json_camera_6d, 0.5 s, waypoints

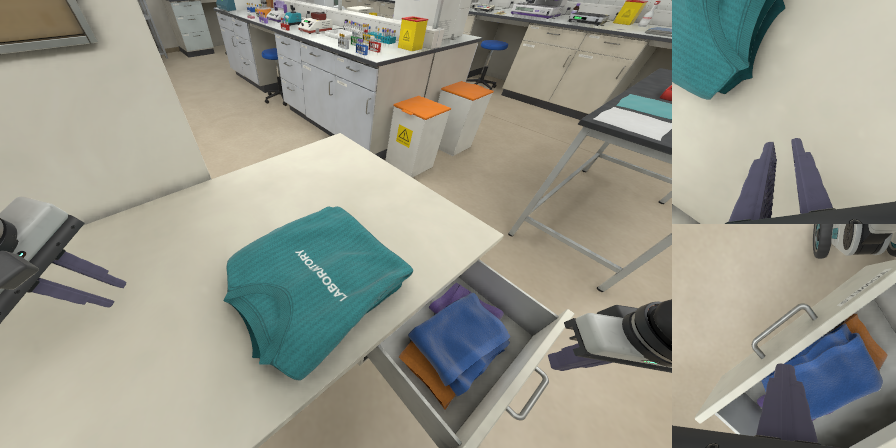R 394 242 461, -1 60 80, -99 -14 10, 0. L -359 106 411, 0 49 87, -26 84 -47, 20. Base. Head 0 46. Camera 1370, 0 -70 -72
{"right": {"position": [0.394, 0.242, 0.461], "rotation": [-0.170, 0.791, -0.588, -0.985, -0.140, 0.097], "gripper": 0.000}, "left": {"position": [-0.359, 0.106, 0.411], "rotation": [0.966, 0.225, -0.129, -0.260, 0.844, -0.469], "gripper": 0.020}, "base": [0.000, 0.000, 0.000], "head": [0.000, 0.801]}

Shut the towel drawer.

{"right": {"position": [0.422, 0.285, 0.447], "rotation": [-0.521, 0.668, -0.532, -0.849, -0.465, 0.249], "gripper": 0.000}, "left": {"position": [-0.359, 0.106, 0.411], "rotation": [0.966, 0.226, -0.128, -0.260, 0.844, -0.469], "gripper": 0.020}, "base": [0.000, 0.000, 0.000], "head": [0.000, 0.801]}
